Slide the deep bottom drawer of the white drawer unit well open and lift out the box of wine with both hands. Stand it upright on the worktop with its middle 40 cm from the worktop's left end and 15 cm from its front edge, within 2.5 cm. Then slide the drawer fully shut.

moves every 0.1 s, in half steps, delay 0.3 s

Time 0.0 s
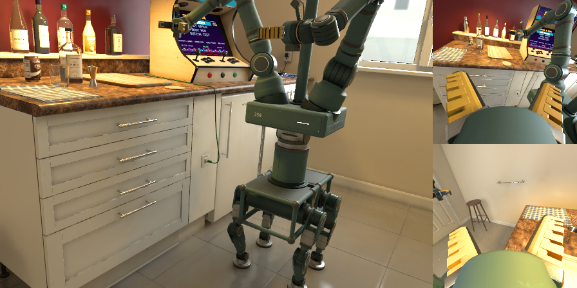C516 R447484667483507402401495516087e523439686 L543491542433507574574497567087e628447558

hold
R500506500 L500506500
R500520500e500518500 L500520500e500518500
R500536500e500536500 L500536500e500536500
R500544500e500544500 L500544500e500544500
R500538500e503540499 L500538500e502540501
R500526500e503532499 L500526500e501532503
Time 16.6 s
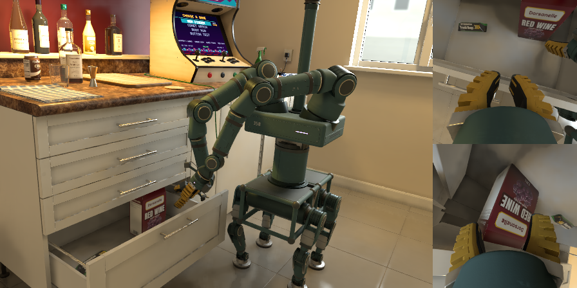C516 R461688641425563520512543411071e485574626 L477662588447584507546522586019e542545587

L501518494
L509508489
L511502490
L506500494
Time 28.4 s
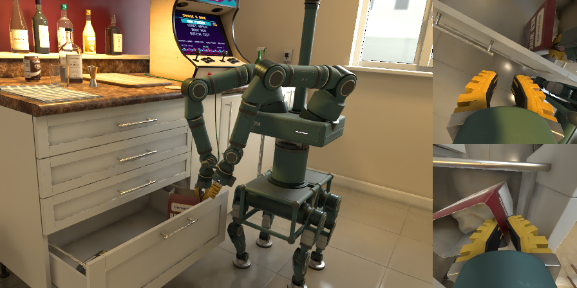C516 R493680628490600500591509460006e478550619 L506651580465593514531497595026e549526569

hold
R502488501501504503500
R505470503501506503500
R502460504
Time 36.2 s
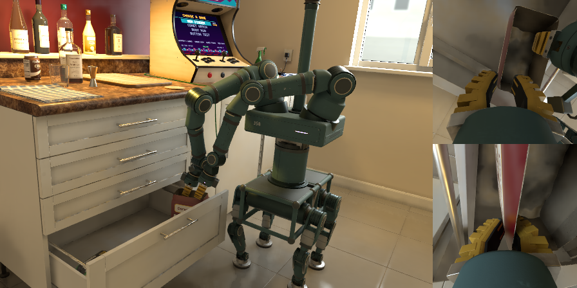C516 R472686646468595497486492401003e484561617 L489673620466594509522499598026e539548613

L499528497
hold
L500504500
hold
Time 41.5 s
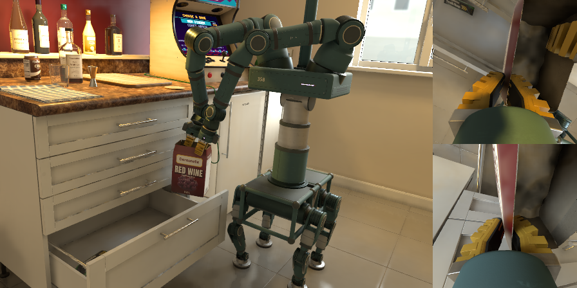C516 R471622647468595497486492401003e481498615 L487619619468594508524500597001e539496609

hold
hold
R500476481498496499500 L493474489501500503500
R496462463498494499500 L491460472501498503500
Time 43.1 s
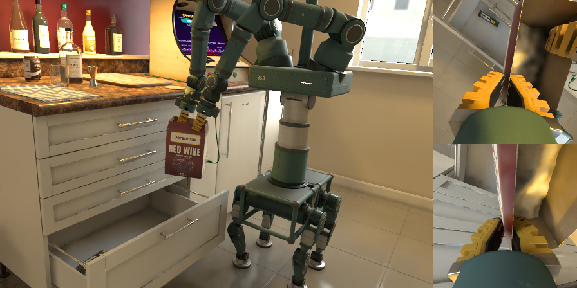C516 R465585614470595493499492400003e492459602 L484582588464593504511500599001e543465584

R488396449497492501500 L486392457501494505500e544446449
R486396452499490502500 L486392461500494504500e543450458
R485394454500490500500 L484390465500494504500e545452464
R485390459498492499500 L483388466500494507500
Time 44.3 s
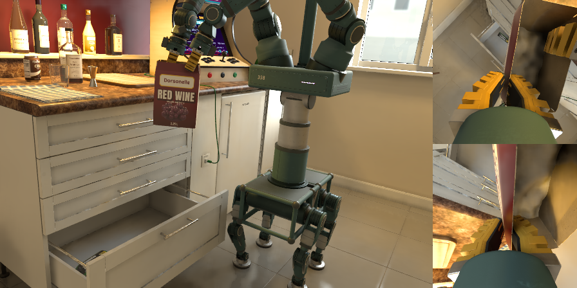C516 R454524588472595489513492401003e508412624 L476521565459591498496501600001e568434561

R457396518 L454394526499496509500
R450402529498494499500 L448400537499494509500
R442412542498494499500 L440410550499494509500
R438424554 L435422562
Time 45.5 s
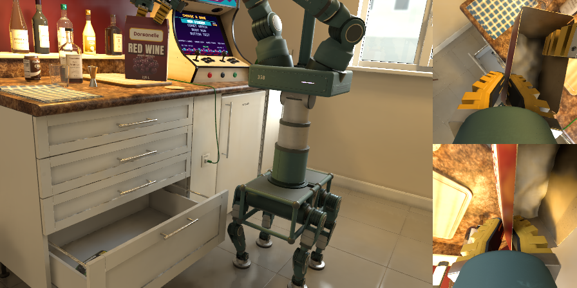C516 R418488615475596487519492402003e503406652 L441484593451587493488502599001e551438587

R484530523 L478530529
R499522506 L494522510
R507514497 L502510501
R508508495 L503506499
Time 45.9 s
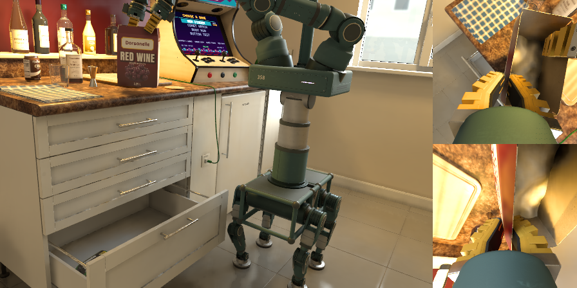C516 R408497627475596487519492402003e494412654 L431493606449586492487502599001e541455604

R504504498 L501502503
R505502499 L501502503
R507500497500498500500
hold
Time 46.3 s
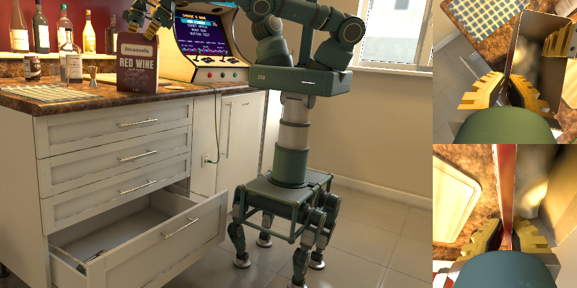C516 R408503627475596487519492402003e492415653 L431499606448585492488502599001e541458604

hold
hold
L503492499500500500500
hold
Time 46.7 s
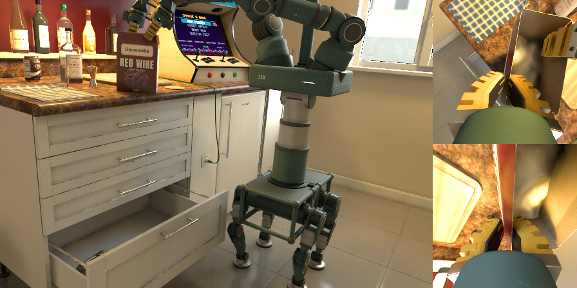C516 R408503628475596487519492402004e492415653 L431499606448585492488502599002e541458603

hold
hold
hold
L504492500500500500500
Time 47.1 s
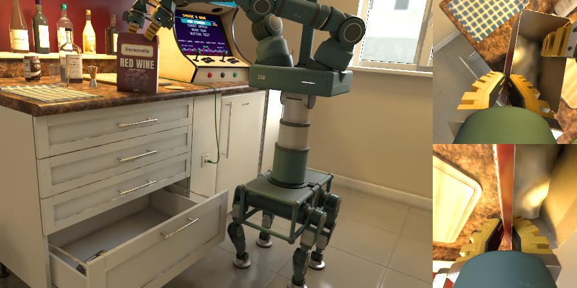C516 R408503627475596487519492402003e492415653 L431499606448585492488502599001e541458603

hold
hold
hold
hold
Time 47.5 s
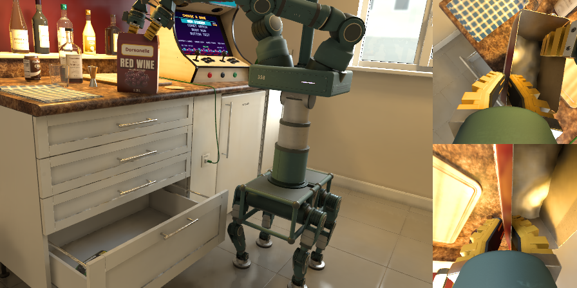C516 R408504627475596487519492402003e492415653 L431499606449585492488502599001e541457603

L504492500500500500500
hold
hold
hold
L500498500499500502518
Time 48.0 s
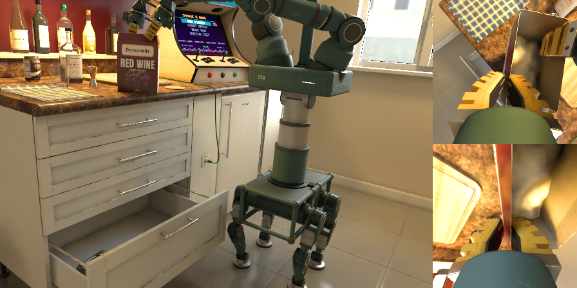C516 R408504627476596487519492402003e491415653 L431498606449586492488502599001e541457603

hold
hold
L503498499
hold
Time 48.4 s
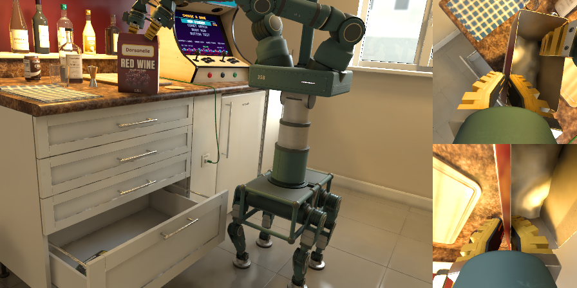C516 R408504627476596487519492402003e491415653 L431499606449586492488502599001e541457603

hold
R500492500 L502498501
R497494498 L506484501502498501500
R494496499 L513470505502498504500
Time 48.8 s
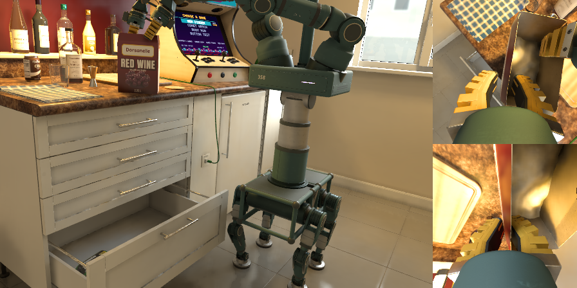C516 R408504627475596487519492402003e491415653 L432498606449585492488503599026e541457603

R494498499 L524468510500500507500
R496498500 L536478517499500509500
R496498500 L543490526500498512500
L548498533498498515500
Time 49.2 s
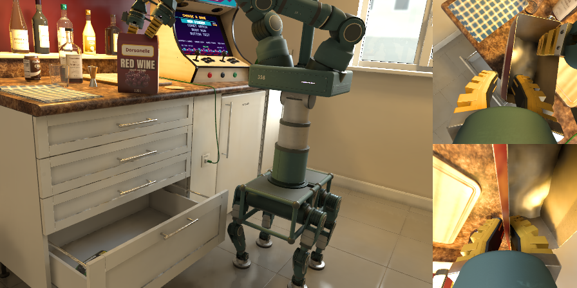C516 R407504627476596487520492402003e491416653 L432495607448585492487502599026e542453601

L560502540499498518500
L556512538500498516500
L542542527500500512500
L525570517e501490545
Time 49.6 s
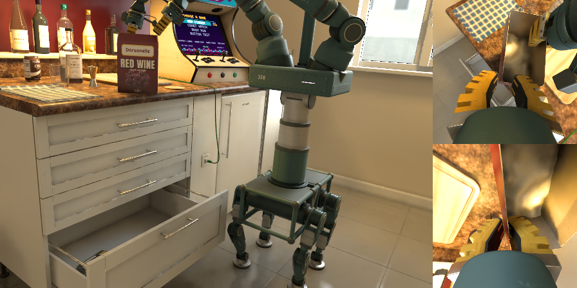C516 R407504626475596487520492402003e490417652 L441492612440579490486501599026e551435596

L508582507e484516542
L501578503500498500500e478528533
L500568500
L500544500
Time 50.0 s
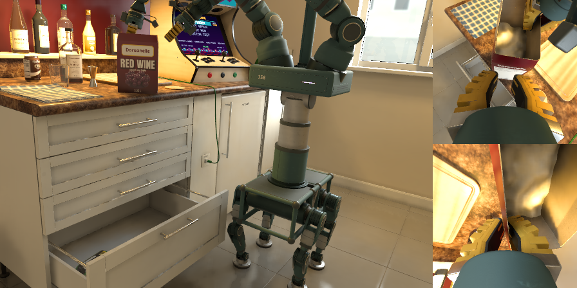C516 R407504626475596487520492402003e490417652 L450500617433573490485500599026e556426604

L499522502
hold
hold
L488498497
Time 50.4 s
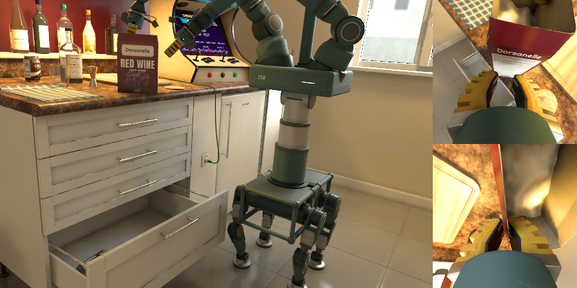C516 R407504626475596487520492402003e490417652 L450514618433573490485500599026e552431610

L474498494
L470500492
L471498494500502500500
R492496502 L472498497
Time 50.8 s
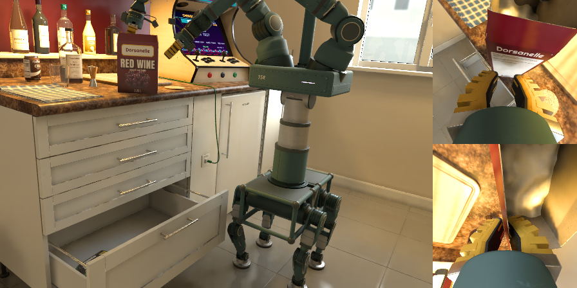C516 R407504626475596487520492402003e490417652 L449515618433573490485500599026e551432609

R483496501 L473498495
R473498498 L464498495
R468498495 L458498492501498503500
R465496493 L455498490499498506500
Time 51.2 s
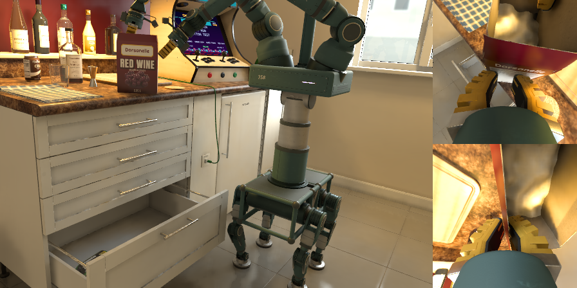C516 R406504627475596487520492402003e490417652 L443515616433574490486500599026e548438604

R466496491 L455500490499500509500
R464496490 L455500490499500509500
R463496492 L454500491499500509500
R463496492 L453500493499500509500
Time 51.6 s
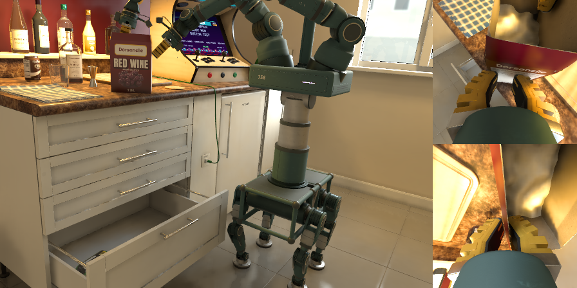C516 R399504626475596487519492402003e486422650 L436515616432573490485500599026e545445603

R463494492 L453500493499500509500
R466494491 L457498493499500509500
R467494492 L459500494500500507500
R476494493 L468500495500500504500
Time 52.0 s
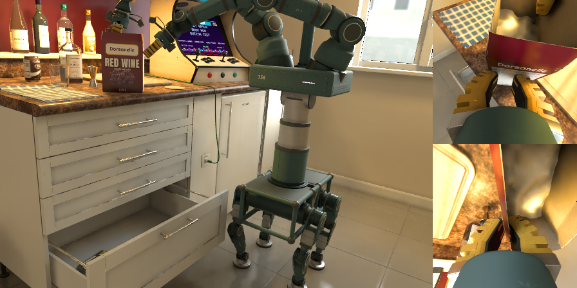C516 R391505625475596487519492402003e480430648 L428515614428569489486500599026e542455604

R484496493 L477500496500498504500
hold
hold
R504494498
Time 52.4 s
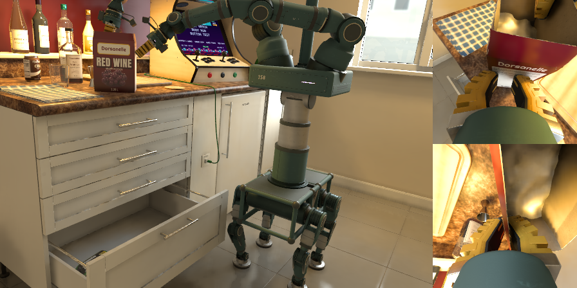C516 R383505624475596487519492402002e476438647 L420515613425566489486500599026e539466606

hold
R502502497498500499518 L498498499499500502513
hold
L498498499500500500500
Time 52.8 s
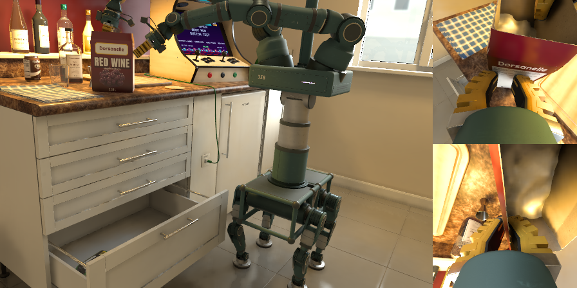C516 R382505624475596487519492402002e475440647 L419515613425565489485500599026e538469608

hold
R503502499
hold
R499502502 L499500502
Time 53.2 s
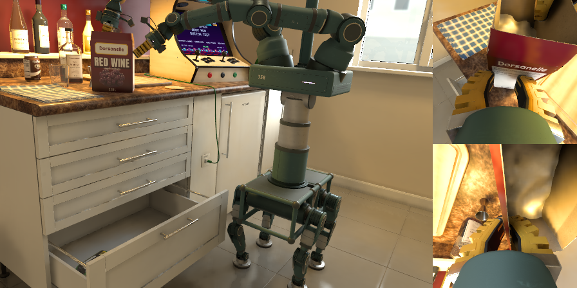C516 R382505623475596487519492402007e475440647 L419515613424564489485500599039e538469608

hold
hold
R505480503 L507484504
R512454507 L517468503
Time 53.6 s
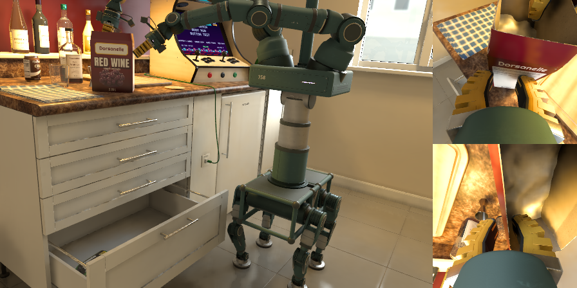C516 R382505623475596487519491402026e475440647 L419515612424564488485500599040e538469608

R521428512 L535450500
R531418518497502498500 L552446494
R536438521495504497500 L553460485501498498500
R521474515 L530486488
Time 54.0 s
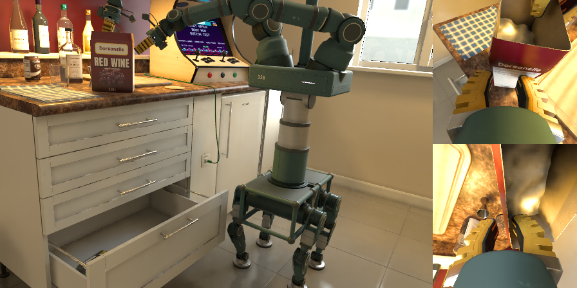C516 R384499624475596487519491402026e477437647 L421511613424564489485500599041e539463606

hold
R497506498
hold
L504498500
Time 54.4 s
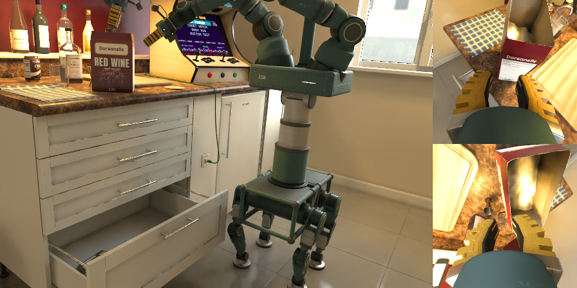C516 R390488628476596485517489402026e482426651 L430504611424564488484500599041e545445602

hold
hold
R517496510498500496500 L515500490
R540488524495500492500 L535496481501498498500
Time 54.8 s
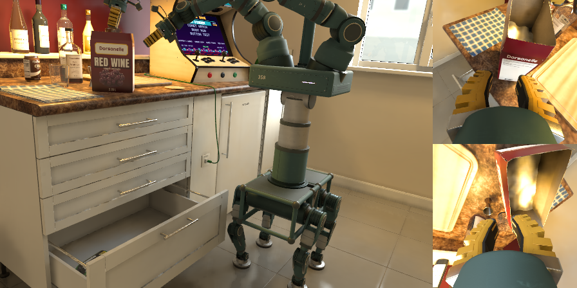C516 R389488628476596485517489402026e482427651 L430504611425565488484500599041e545445602

R566480534494498487500 L558488469502496497500
R583484540493498484500 L573490460500494496500
R591498538491498483500 L585490448501494494500
R597512529491498483500 L592490447501494494500
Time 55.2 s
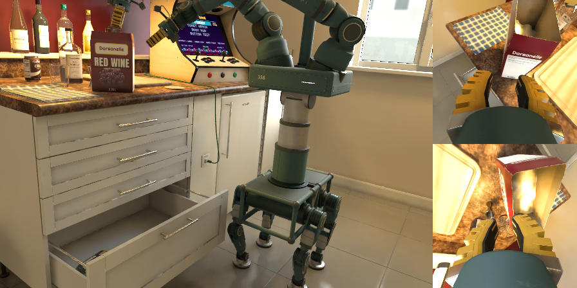C516 R395487631480596483517486402026e485423654 L434504608425565488483499599041e547441601

R596530515494500487500 L594490444501494494500e555428505
R591546503494502490500 L595492445501494494500
R584564492495502492500 L594490444501494494500
R576572482496502495500 L593490446500494493500e558448474
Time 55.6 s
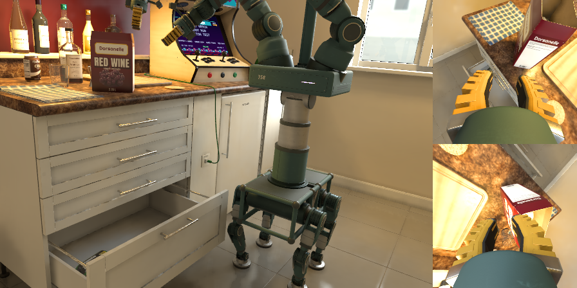C516 R414488638491597477516478404026e495411663 L452502597428568485479499598041e557425599

R567578473497504498500 L593492446500494493500
R563584465497504501500 L595492442501492494500
R555586463499506502500 L593492446502494492500
R551588465500506504500 L593492446502494492500
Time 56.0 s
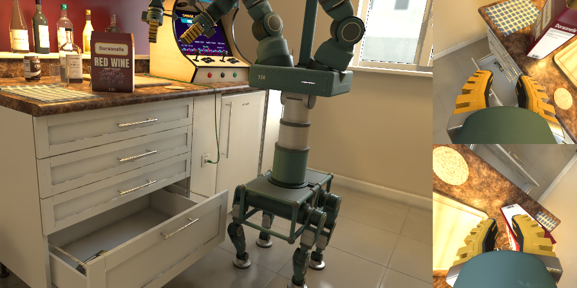C516 R432502636494596473513474404026e501406666 L472499586432571483475500597041e569412600

R548590463500506507500 L594492444501494494500
R545590459500506507500 L594492444501494494500
R542590457500508507500 L586492449501494494500
R541592459502508508500 L578492455500494496500e553478497
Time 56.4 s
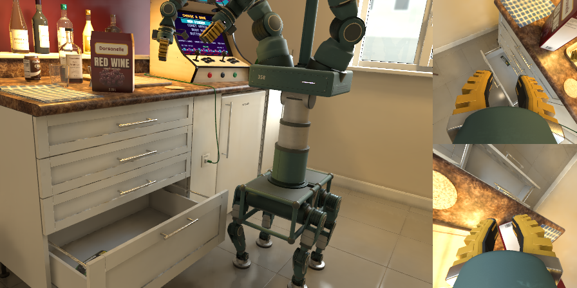C516 R443521628491596473510474404026e498408663 L492497574436574481471499596041e583404590

R539590462504508509500 L557496466500496496500e538484502
R538590460504510509482 L538498476e526490504
R539594458503510511500 L520500486e512496503
R538592460503510511500 Le502498504
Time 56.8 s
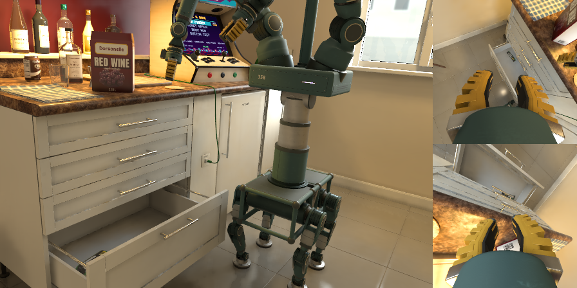C516 R452540619484596475506476403026e490416655 L510495564439576479467500594041e597398585

R539592462505510512500 L500500500
R539594462505512512500
R540594463503512514500
R539594465505514515500
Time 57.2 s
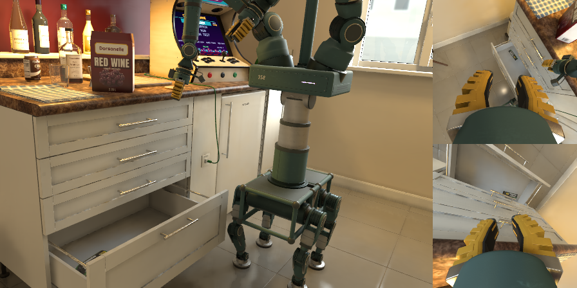C516 R460560610475595479501479402020e482430643 L514495562440577479466500594041e601397585

R541594466505514515500
R543594467507514516500
R544594473507516516500
R545594475507518516500
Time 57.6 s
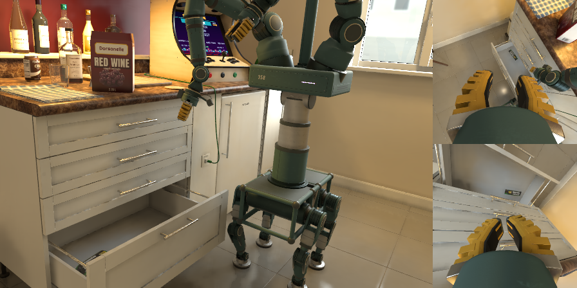C516 R469580602464592485493482402008e478450627 L513495562440577478466500594041e601397585

R548594478507518516500
R552594480507518516500e543610447
R553592485507520516500
R554592491509522517500
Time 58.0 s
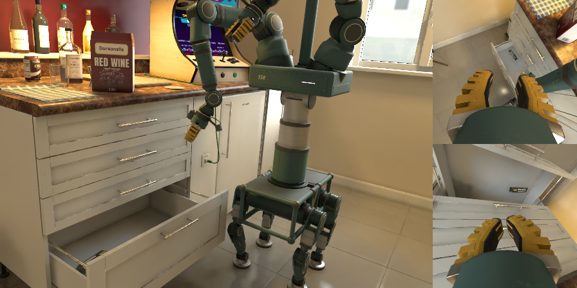C516 R478601597453588495483486403008e482473610 L513495562440577478466500594041e601397585

R557590494509524517500
R561590499509524517500
R560582505507524516500
R557574510508522514500
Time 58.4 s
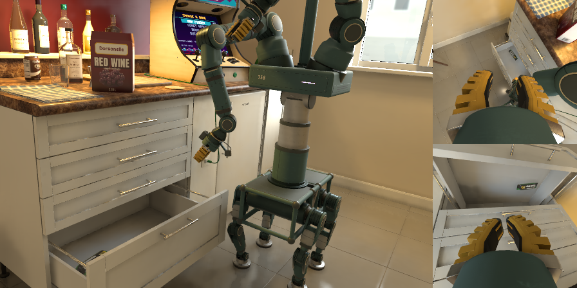C516 R489621594443582508470489405008e493497600 L513495562440577478466500594041e601397585

R545556510506518510500
R534540509503512507500
R517518503501506505500
hold
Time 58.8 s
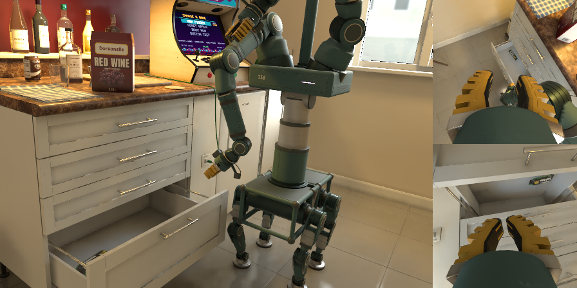C516 R502638595437574524455490411008e508520597 L513495562440577478466500594041e601397585

R498500499
hold
hold
hold
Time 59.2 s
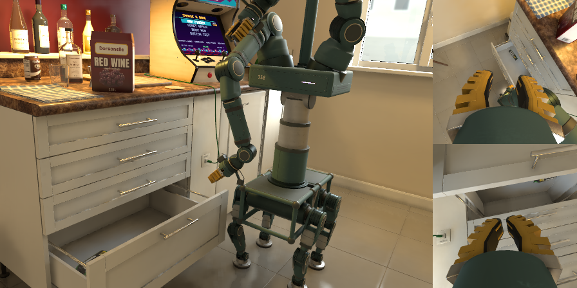C516 R505641596436571527452489413008e514527598 L513495562440577478466500594041e601397585

R500502500 L500504500
R500512500e496512502 L500512500e499512497
R500526500e496526502 L500526500e501526503
R502540501e497538501 L500540500e501540503
R500548500e499546502 L500548500e500548493
R500556500e504554505 L501556498e499552478
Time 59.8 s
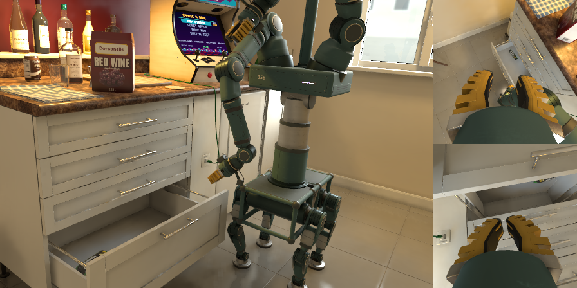C516 R505642596436572527452489413008e513528599 L513496562440577478466500594041e601397585

R500552500e503550502 L501552498e500548484
R500542500e500540500 L500544500e499542497
R500540500e498538499 L499540502e500540500
R500542500e498540499 L500542500e500542500
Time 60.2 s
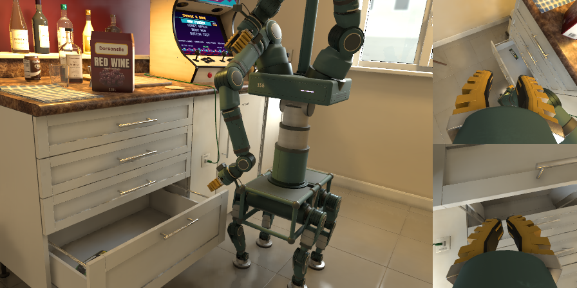C516 R505653596436572527452490413008e514538599 L513506562440577478466500594041e600407583

R498542499e498542499 L501542498e501542503
R500540500e498538499 L500540500e500540504
R500540500e498540499 L499540502e500540500
R500542500e498540499 L500542500e500542500
